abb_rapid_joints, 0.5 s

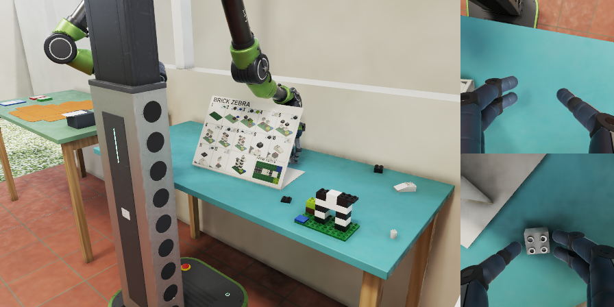R joints -10 18 51 -28 -98 -43, 492 -204 32, 0 0 -100, 56 83 0, 39, tips 0 -29 146, 12 28 147, -12 28 147. L joints -21 -50 127 -36 -96 -62, 131 270 153, -1 0 -100, -8 100 0, 50, tips 0 34 145, 12 -33 146, -12 -33 146. Torso joints 777. Base. Camera -718 -1000 581, 68 65 -35, 68 -73 -2
T_ROB_R: MoveAbsJ [-9.6,18.0,50.7,-28.2,-97.7,-42.7], vmax, fine, tool0;
T_ROB_R: g_MoveTo 39.1;
T_ROB_R: Set_thumb [0.0,-28.6,145.5];
T_ROB_R: Set_index [11.5,27.7,146.6];
T_ROB_R: Set_middle [-11.5,27.7,146.6];
T_ROB_L: MoveAbsJ [-20.9,-50.1,127.1,-35.7,-95.7,-62.4], vmax, fine, tool0;
T_ROB_L: g_MoveTo 49.6;
T_ROB_L: Set_thumb [0.0,33.9,145.3];
T_ROB_L: Set_index [11.5,-32.7,146.4];
T_ROB_L: Set_middle [-11.5,-32.7,146.4];
Set_torso [777.3];
Set_base [0.0,0.0,0.0];

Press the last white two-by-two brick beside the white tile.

T_ROB_R: MoveAbsJ [-9.5,18.8,47.9,-28.1,-95.8,-41.8], vmax, fine, tool0;
T_ROB_R: g_MoveTo 13.8;
T_ROB_R: Set_thumb [0.0,-17.6,143.7];
T_ROB_R: Set_index [11.5,18.4,146.6];
T_ROB_R: Set_middle [-11.5,18.4,146.6];
T_ROB_L: g_MoveTo 49.7;
T_ROB_L: Set_thumb [0.0,34.2,145.4];
T_ROB_L: Set_index [11.5,-32.6,146.5];
T_ROB_L: Set_middle [-11.5,-32.6,146.5];
Set_base [0.1,0.1,0.0];
